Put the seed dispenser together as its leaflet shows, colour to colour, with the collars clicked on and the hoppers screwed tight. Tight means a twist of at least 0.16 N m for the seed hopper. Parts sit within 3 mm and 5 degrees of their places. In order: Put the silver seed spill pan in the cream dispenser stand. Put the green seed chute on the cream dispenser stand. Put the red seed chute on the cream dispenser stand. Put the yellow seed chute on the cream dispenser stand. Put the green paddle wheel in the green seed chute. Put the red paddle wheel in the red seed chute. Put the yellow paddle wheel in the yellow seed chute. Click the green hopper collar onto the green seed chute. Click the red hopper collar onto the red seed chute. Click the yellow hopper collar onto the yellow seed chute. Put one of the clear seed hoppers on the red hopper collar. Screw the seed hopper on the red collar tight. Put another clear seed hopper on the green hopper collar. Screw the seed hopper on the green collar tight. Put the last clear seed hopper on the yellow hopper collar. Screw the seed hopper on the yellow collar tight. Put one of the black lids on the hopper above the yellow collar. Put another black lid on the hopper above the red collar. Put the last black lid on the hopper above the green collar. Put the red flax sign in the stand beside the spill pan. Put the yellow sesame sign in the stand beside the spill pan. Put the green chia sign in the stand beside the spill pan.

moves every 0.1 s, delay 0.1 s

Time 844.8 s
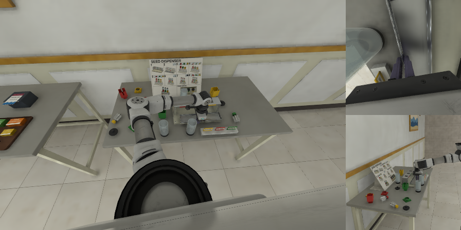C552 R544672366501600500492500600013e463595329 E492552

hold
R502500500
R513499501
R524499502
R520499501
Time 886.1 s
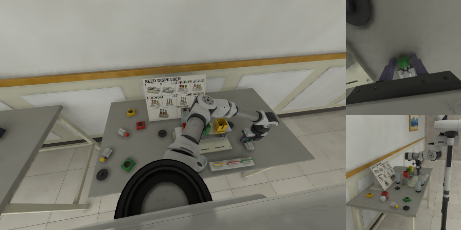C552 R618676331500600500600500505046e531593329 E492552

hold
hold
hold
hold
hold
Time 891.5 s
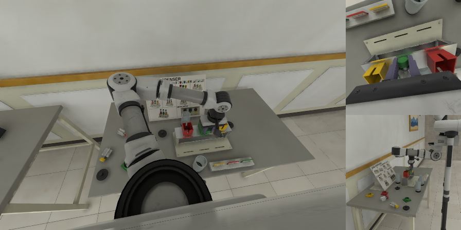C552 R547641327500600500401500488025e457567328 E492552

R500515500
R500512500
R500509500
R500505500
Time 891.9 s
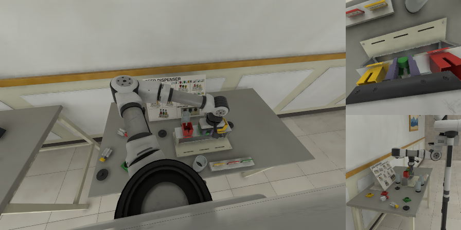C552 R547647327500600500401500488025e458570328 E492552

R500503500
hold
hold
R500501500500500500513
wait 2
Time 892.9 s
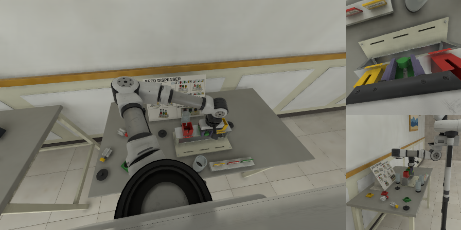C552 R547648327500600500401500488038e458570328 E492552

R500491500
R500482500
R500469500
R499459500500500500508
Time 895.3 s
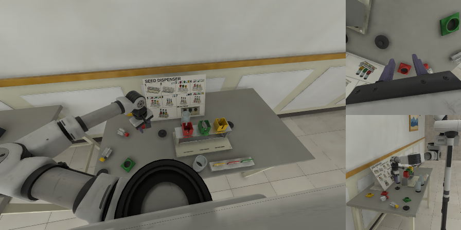C552 R458647336500600499433500426046e408569264 E492552

R447514505500487500500
R447515505500487501500
R449519505500488501500
R453523504500489501500
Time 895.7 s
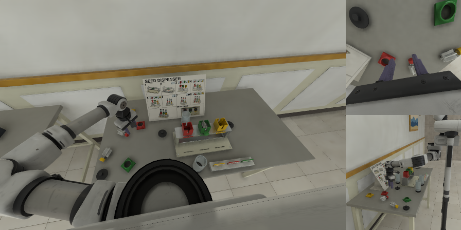C552 R436653338500600499448500415046e407572255 E492552

R467524504500493500500
R482521502
R494513501
hold
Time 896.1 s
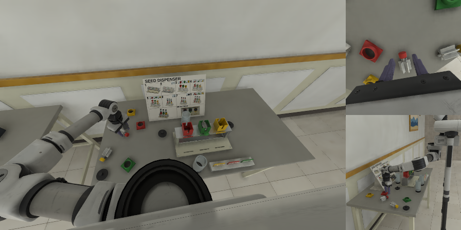C552 R424663339501600499455499411046e407577254 E492552

hold
hold
R499511503501501501500
R499523505
R500530505
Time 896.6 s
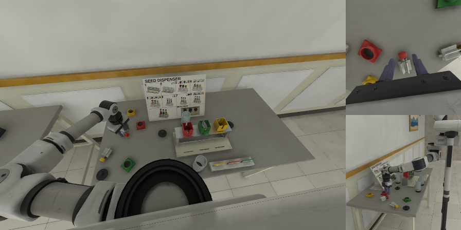C552 R424664340500600500454500411046e407579255 E492552

R500528502500501500500
R500519500
R500511500
hold
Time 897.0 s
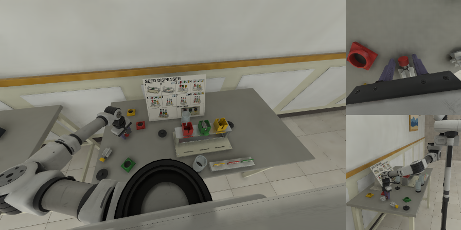C552 R424675341500600500453500412046e408585257 E492552

hold
hold
R500500500500500500471
hold
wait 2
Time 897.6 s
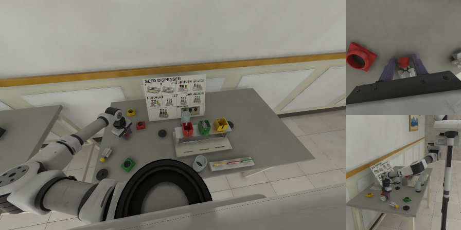C552 R423676341500600500453500412046e408585257 E492552

hold
hold
hold
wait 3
R502489499500502500500
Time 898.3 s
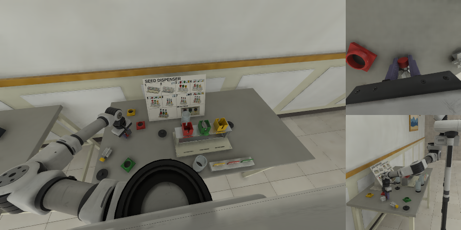C552 R423676341500600500453500412025e408585258 E492552

R506477499500504500500e499491496
R516466497500508500500e498482493
R528462495500510500500e499480497
R537462493500512500500
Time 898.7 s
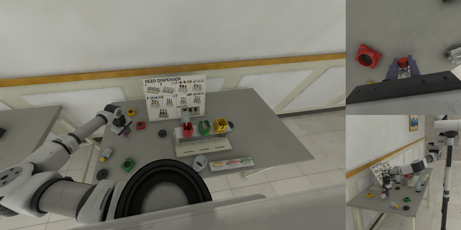C552 R427669340500600500448500414025e407582256 E492552

R542466493500512500500
R544470492500513500500
R546471493500513500500
R547473492500512499500
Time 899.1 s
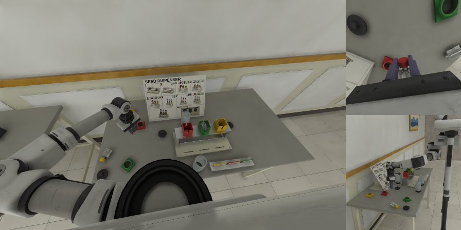C552 R443655337499600501434500425025e407574257 E492552

R547475492499512499500
R547475492499512500500
R548476492500512500500
R549477491500512499500
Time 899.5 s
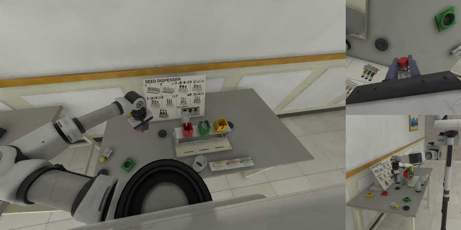C552 R462644334499600500422500437025e409568263 E492552

R549478491500512499500
R549478492500512500500
R550479492500513500500
R550480492500513500500
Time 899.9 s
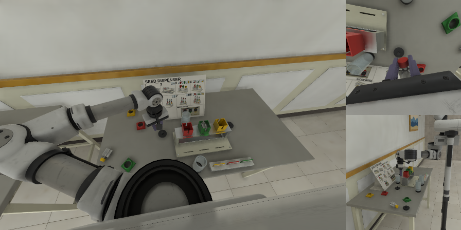C552 R482635330500600501412500452025e412562274 E492552

R551482491500512499500
R551484491499512499500e524495542
R552488491499512500500e527496545
R551497491500512500500
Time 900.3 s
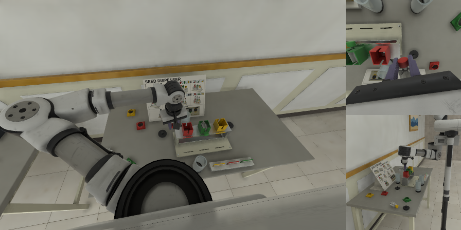C552 R503627327500600501405500468025e420558291 E492552

R548506492500512499500
R531516494500509499500
R514519498500506500500
R503514500
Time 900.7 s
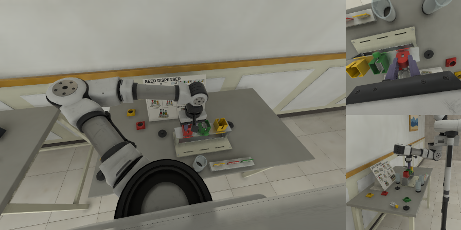C552 R521628323500600500401500483025e432558308 E492552

hold
hold
hold
R499504499500501500500
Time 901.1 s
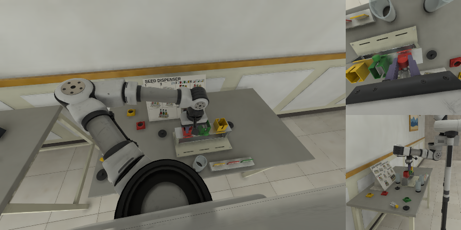C552 R522632323500600500401500486025e434559309 E492552

R500509499500502499500
R500512500
R500512500
R500507500
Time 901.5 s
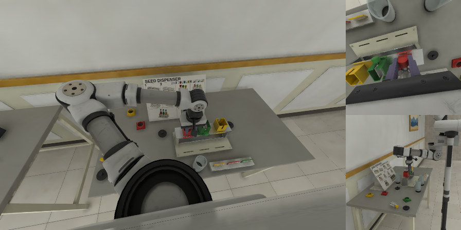C552 R522635323501600500401501488025e433561309 E492552

hold
hold
R500506500
R500512500
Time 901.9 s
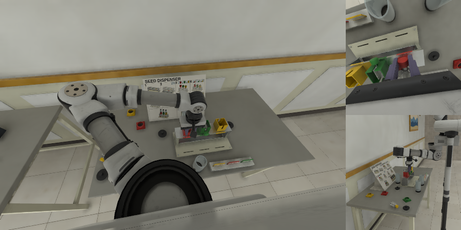C552 R522637323501600500401501488025e433562309 E492552

R500515500
R500515500
R500515500
R500515500
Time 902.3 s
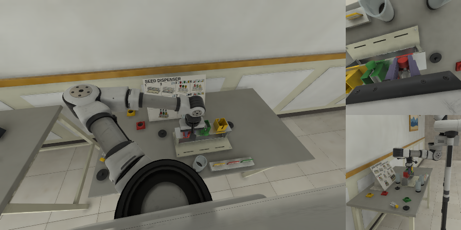C552 R522643323501600500401501488025e434565310 E492552

R500512500
R500509500
R500505500
R500503500
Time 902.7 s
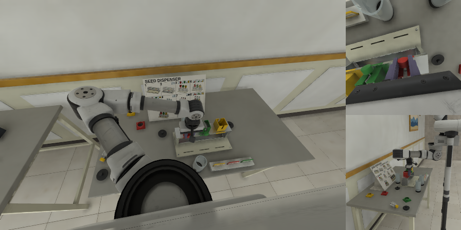C552 R522648323501600500401501488025e434567311 E492552

hold
hold
R500501500500500500513
hold
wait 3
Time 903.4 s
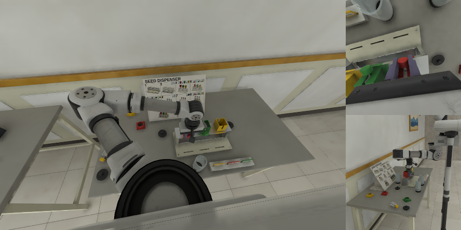C552 R522648323501600501401501487025e434568311 E492552

hold
R500495500
R500487500
R500474500
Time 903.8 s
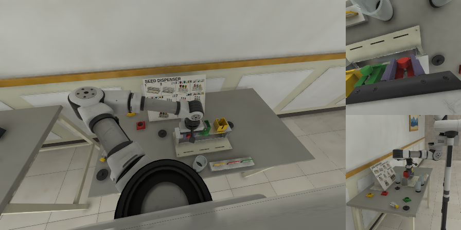C552 R522648323501600501401501488038e434568311 E492552

R500462500
R497454500500500501508
R491451501e492479485
R477460502500501500500
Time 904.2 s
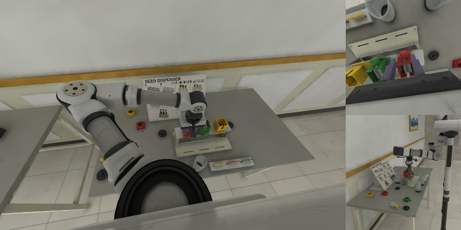C552 R522634323500600501401500487038e433560309 E492552

R460478503500502500500
R448497501499504500500
R445509498499505500500
R445515495500505500500
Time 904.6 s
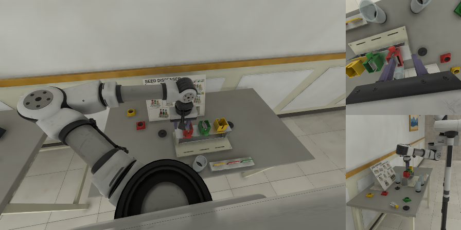C552 R508623324500600501400500491046e422557294 E492552

R446517493500505501500
R447518491500506501500
R447518490500506500500e484517442
R447519489500506500500
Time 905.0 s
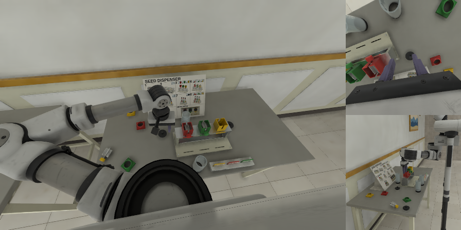C552 R485630321500600500400500498046e411563270 E492552

R447519488500505501500
R448518487500505501500
R449517486500506500500
R448517485500506500500
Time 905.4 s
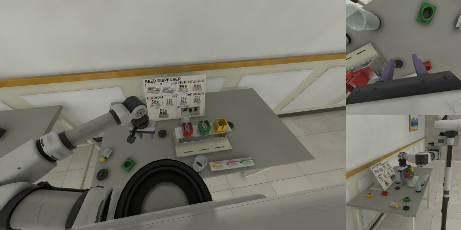C552 R464638317501600500400501506046e407569246 E492552

R448517484500506501500
R448516484500505501500
R447515485500505501500e508507464
R447514485499506500500
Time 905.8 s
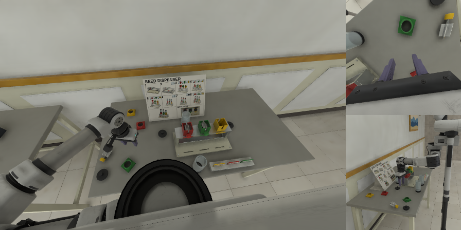C552 R443645310501600501401501515046e409571227 E492552

R447514485499506500500
R448515485500506500500
R448515485500506501500
R448517486500505501500
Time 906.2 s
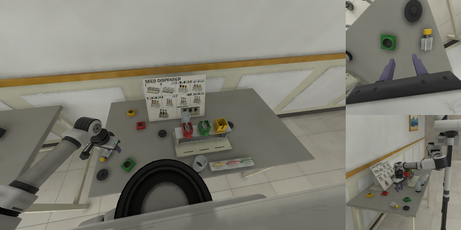C552 R421651304501600500403501523046e412574216 E492552

R449521488500505500500e502513492
R459524491500504500500
R475524495
R489518498
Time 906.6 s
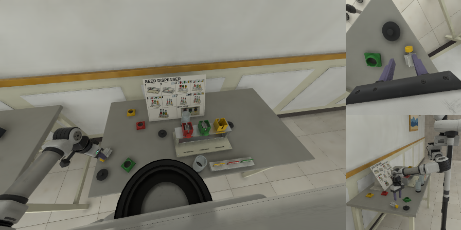C552 R401659299501600500404501529046e414578212 E492552

hold
R499502500
hold
hold
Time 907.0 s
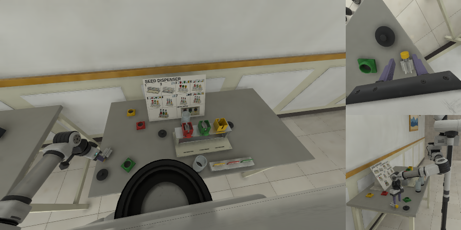C552 R398664299501600500405501530046e414580213 E492552

R500511503
R499523506500501501500
R499530505
R500527502
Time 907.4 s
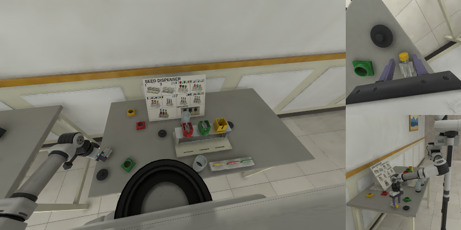C552 R397669300500600500405500531046e413583214 E492552

R500519500
R500511500
hold
hold
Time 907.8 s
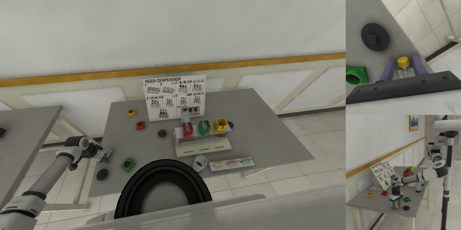C552 R397677300500600500405500531046e413587216 E492552

hold
R500500500500500500471
hold
hold
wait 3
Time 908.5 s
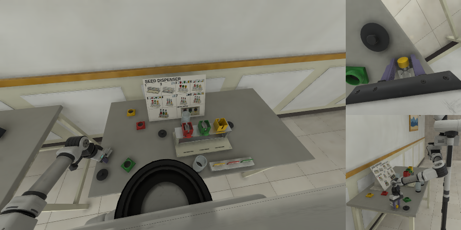C552 R397677300500600500405500531032e413587216 E492552

hold
hold
hold
R500500500500500500490
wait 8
R502488501
R507475502
R518465506500498500500
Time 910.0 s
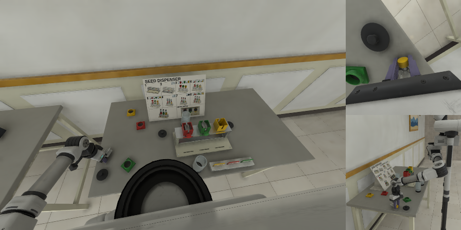C552 R398675300500600500405500531025e413586216 E492552

R531463510500496500500e499486501
R540465514500496500500
R545470515500496499500
R549475515500495499500
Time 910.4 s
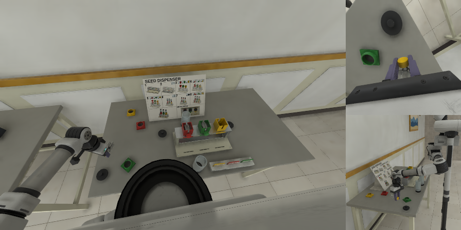C552 R409661304499600500404499527025e412580216 E492552

R550478515500495500500
R551479514500496500500
R552480514500496499500
R552482513500495499500
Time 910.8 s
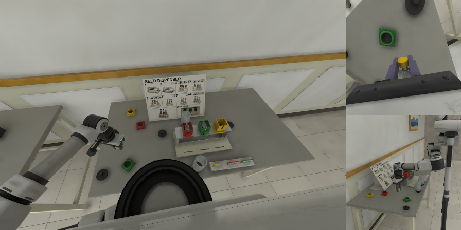C552 R429651310499600500402499520025e410575223 E492552

R552483513500495500500e493498532
R553484512500495500500
R554484513500495499500
R554485512500496499500
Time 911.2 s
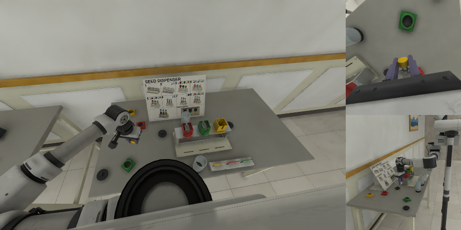C552 R451644315499600500401499514025e407574236 E492552

R553485511500496500500
R554485510500495500500
R554485510500495499500
R555485509500495499500
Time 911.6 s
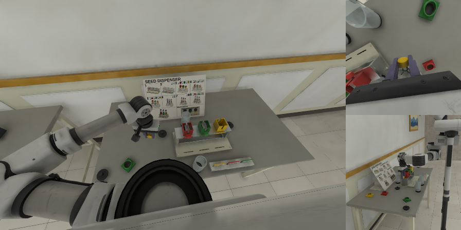C552 R473638320499600500400499507025e407571258 E492552

R554486509500496499500
R554486509501496500500
R555487508500495500500
R555487507500495499500e534495558
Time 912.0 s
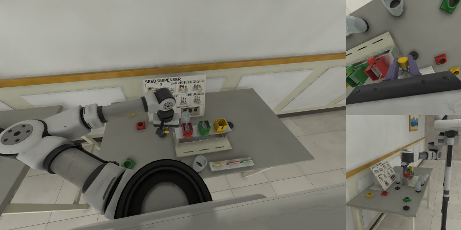C552 R495632323500600500400500501025e414568283 E492552

R555487507500495499500
R555487506500495499500
R556488506500496500500
R556489506500496500500
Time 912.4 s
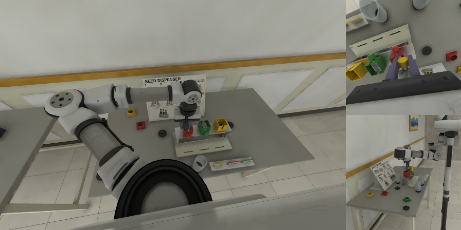C552 R518626326500600500400500493025e430564306 E492552

R556490506501496499500
R555491505501496499500
R556493504500496500500e553496531
R556496504e555500528
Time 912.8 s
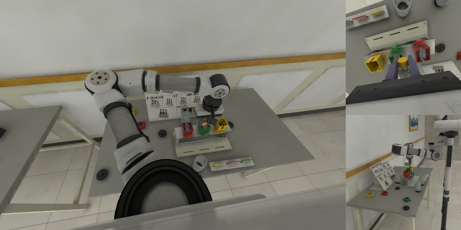C552 R541622328500600500401500488025e450559322 E492552

R556500504
R553510503
R546520502
R530526502
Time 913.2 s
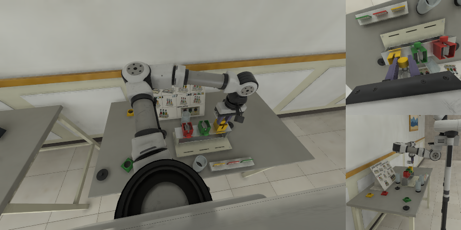C552 R564623330499600499401499485025e473560333 E492552

R513525501
R502515501
R499506500
hold
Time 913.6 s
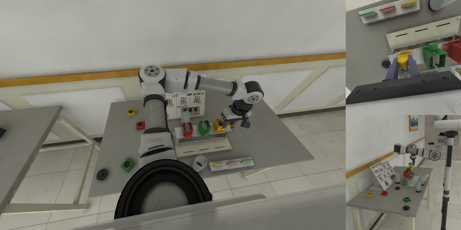C552 R572632330500600500401499485025e482564335 E492552

hold
R499504501
R499509501501500499500
R500512501
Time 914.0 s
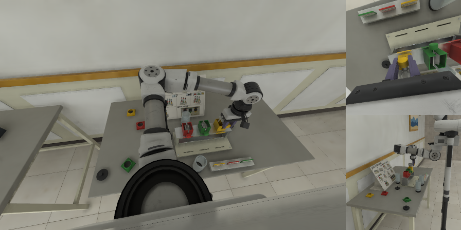C552 R572632330500600500401500486025e481564335 E492552

R500511500
R500507500
hold
hold
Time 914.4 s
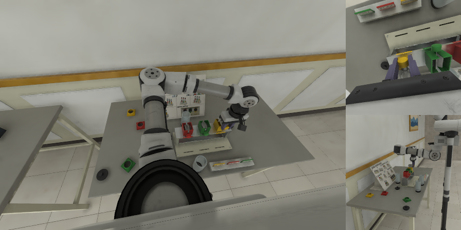C552 R571637330500600500401501485025e481566335 E492552

R500500500
R500501500
R500506500
R500511500
R500515500
